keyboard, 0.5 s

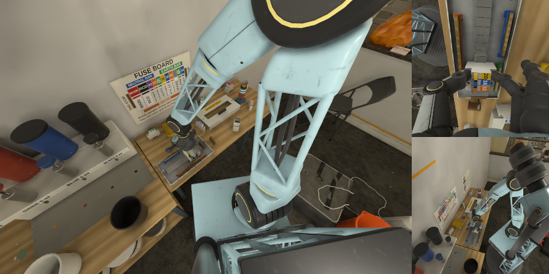R -103 678 354, -2 100 3, -65 -3 76, 39, tips 0 -30 175, 30 95 177, 0 32 177, -30 94 177. Camera 757, 0 83 55, 100 0 0

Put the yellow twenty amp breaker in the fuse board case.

> r8 e1 z8 thumb 0 -7 0 index 0 2 -1 middle 0 7 1 ring 0 2 -1
